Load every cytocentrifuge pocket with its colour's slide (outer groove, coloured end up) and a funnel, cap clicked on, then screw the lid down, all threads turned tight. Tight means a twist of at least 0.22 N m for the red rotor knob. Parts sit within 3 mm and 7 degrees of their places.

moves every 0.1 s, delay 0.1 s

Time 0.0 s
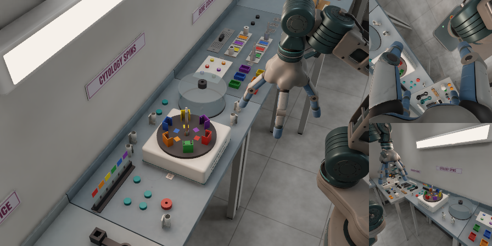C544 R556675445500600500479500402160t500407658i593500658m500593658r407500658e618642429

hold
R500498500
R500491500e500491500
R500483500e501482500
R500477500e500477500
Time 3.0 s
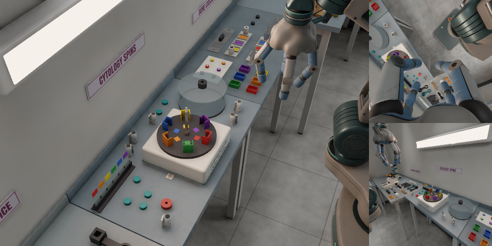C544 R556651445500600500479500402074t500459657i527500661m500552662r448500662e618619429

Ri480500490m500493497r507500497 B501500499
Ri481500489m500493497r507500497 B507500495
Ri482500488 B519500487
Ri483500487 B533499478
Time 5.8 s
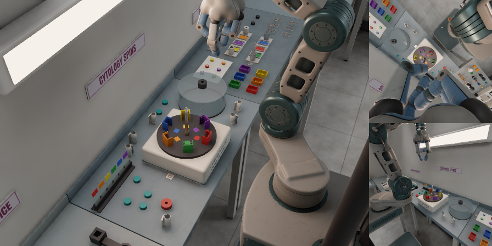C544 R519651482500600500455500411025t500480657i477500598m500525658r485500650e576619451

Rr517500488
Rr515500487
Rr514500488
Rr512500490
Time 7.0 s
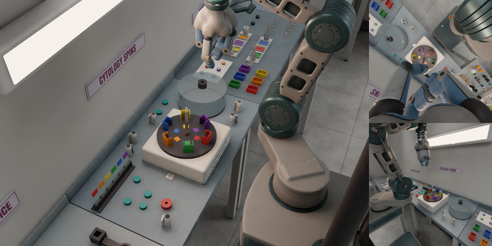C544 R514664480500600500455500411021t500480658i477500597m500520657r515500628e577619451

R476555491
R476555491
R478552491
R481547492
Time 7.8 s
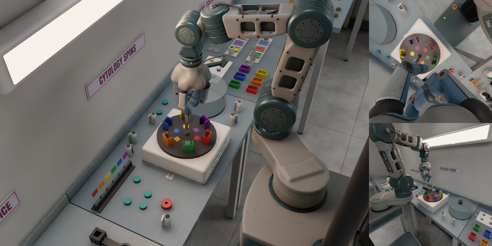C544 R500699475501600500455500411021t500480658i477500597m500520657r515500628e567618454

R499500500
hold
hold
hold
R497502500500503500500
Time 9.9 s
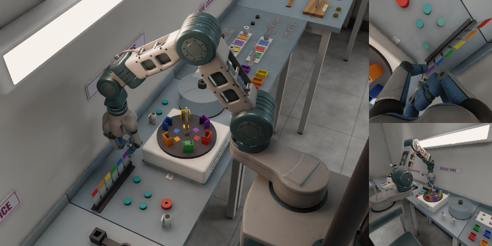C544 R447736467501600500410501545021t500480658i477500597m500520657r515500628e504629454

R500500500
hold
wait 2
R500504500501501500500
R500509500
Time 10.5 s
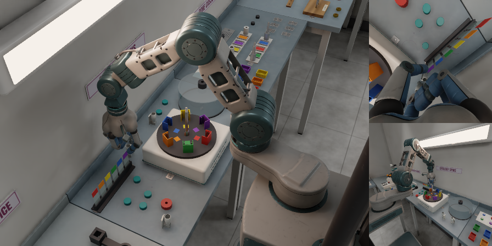C544 R447736467500600500410500544021t500480658i477500597m500520657r515500628e504629454

R500514500
R500516500
R500514500
R500510500
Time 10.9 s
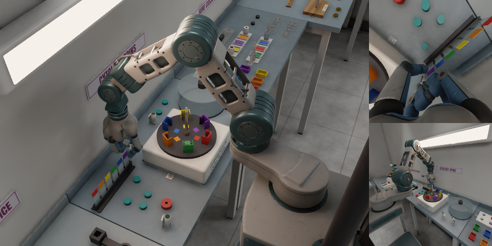C544 R447741467500600500411500545021t500480658i477500597m500520657r515500628e501631454

hold
hold
hold
Rt500511499m500491500
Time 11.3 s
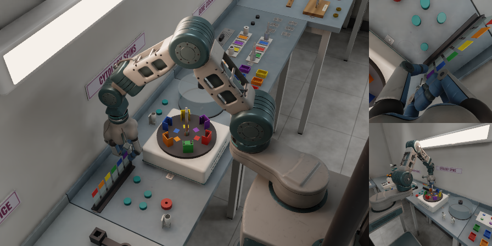C544 R447743467500600500411500545021t500480658i477500597m500520657r515500628e500632454

Rt500512499
Rm500490499
Rm500493499
hold
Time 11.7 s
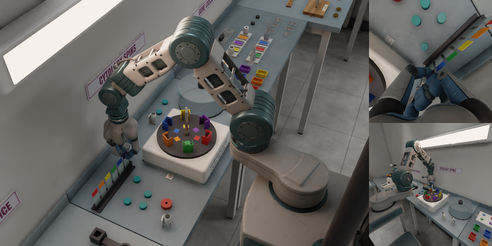C544 R447743467500600500411500545002t500491657i477500597m500512657r515500628e500632454

Rt500501500m500497499
Rt500502500m500496498
Rt500503499m500494497
Rt500503498m500493496
Rt500504498m500492495
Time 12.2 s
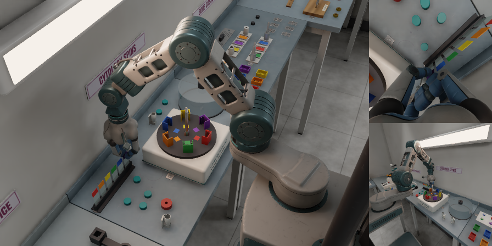C544 R447743467500600500411500545000t500492657i477500597m500508657r515500628e500632454

Rt500504497m500492494
Rm500492494
hold
R500497500
R500493500
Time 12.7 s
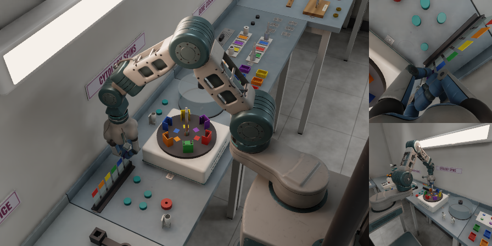C544 R447743467500600500411500545000t500492656i477500597m500508655r515500628e500632454

R500481500
R502470499500501500500
R508460498500506500500
R517455496500513500500e533482496
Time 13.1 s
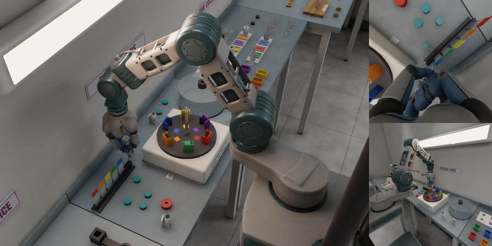C544 R447736467500600501411500546000t500492656i477500597m500508655r515500628e504629453

R532453494500525500500
R547453493500536500500
R556453495499543499500
R559455500499546499500
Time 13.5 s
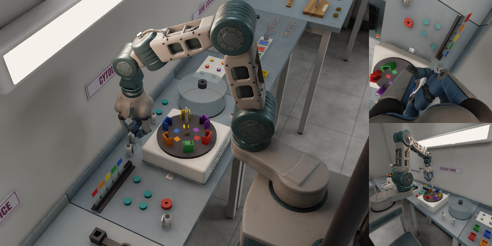C544 R459717465499600501431499572000t500492656i477500597m500508655r515500628e523620450

R560464509499547499500
R559474516499547499500
R555486525499547498500
R551496532500547498500
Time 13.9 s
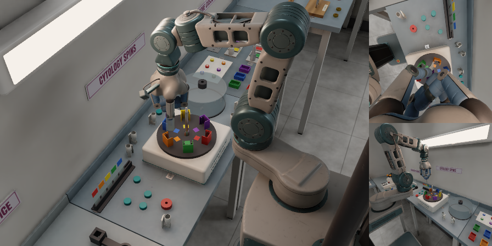C544 R484701468499600500491500600000t500492656i477500597m500508655r515500628e550618444

R546507539500547499500
R541516544500547499500
R534524545500543499500
R527528540500537499500
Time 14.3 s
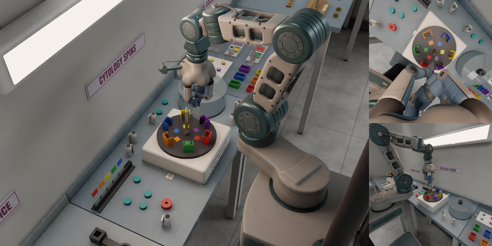C544 R505704486500600500562500578000t500492656i477500597m500508655r515500628e558619440

R517521528500525499500
R509512516501513500500
R503505506501505500500
R501502501
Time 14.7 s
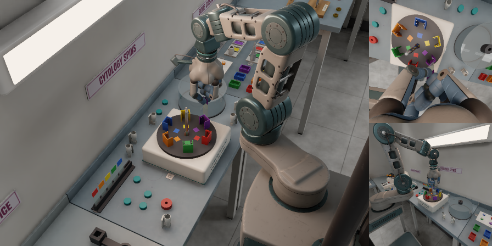C544 R512712497500600499584500555000t500492656i477500597m500508655r515500628e553618445

hold
R499500500
hold
hold
hold
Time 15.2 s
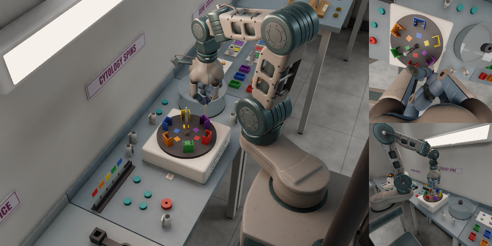C544 R512712497500600500584500555000t500492656i477500597m500508655r515500628e553618446

R500504502499501499500
R501508504498501498500
R500510503
R500510501
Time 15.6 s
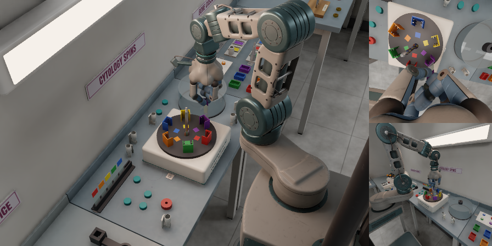C544 R512714498502600498584499554000t500492656i477500597m500508655r515500628e551617448

R500512500
R500514500
R500516500
R500515500
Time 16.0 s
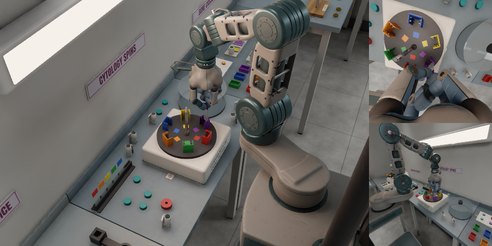C544 R512719498502600498584499554000t500492656i477500597m500508655r515500628e549617450

R500512500
R500508500e501501506
Re502501504
hold
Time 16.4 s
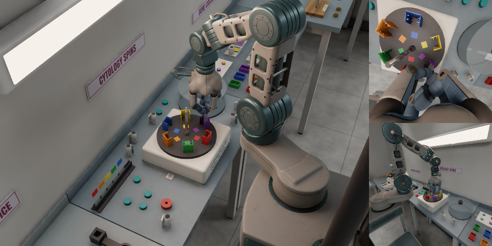C544 R512724498502600498584499554000t500492656i477500597m500507655r515500628e547617453

Rt500500501m500500502
Rt500500502m500498502
Rt500490503m500510502
Rt500487499
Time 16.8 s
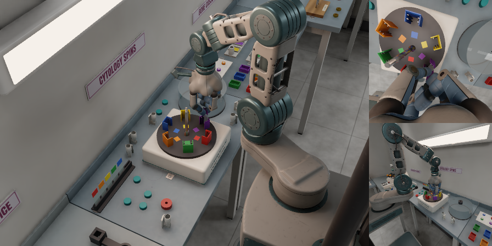C544 R512724498502600498584499554000t500491658i477500597m500509657r515500628e548617454

Rt500487498m500509500
Rt500491499m500508499
Rt500498501m500504500
R500500500t500502501
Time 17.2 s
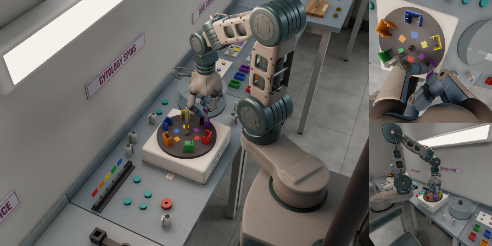C544 R512724498502600498584499554024t500476657i477500597m500519657r515500628e548617454

Rt500504500
hold
hold
hold
R500498500
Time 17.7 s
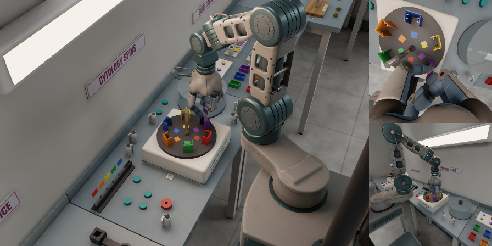C544 R512724498502600498584499554022t500480657i477500597m500521657r515500628e548617454

R500495500
R500487499500499500500
R500480496500497500500
R498475485500489500500
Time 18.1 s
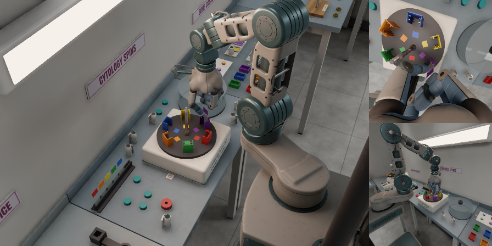C544 R512720497502600498584499555022t500480657i477500597m500521657r515500628e549617452

R494475472500480500500
R485481458500469500500
R474488451499461500500
R463496453499457500500
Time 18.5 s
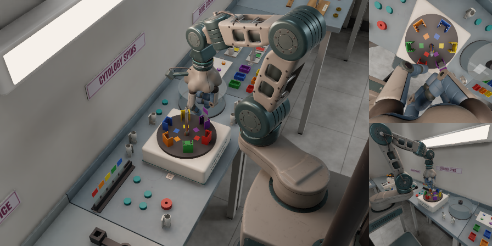C544 R508711484502600499560499580022t500480657i477500597m500521657r515500628e556619442

R454501459499456500500
R447509467499456500500
R442516473499456501500
R440525480499456501500
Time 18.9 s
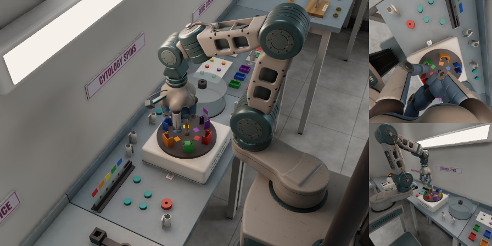C544 R488713468503600500500500600022t500480657i477500597m500521657r515500628e550618443

R439532485499456502500
R437536489499456502500
R438536492499456502500
R442532495500459502500
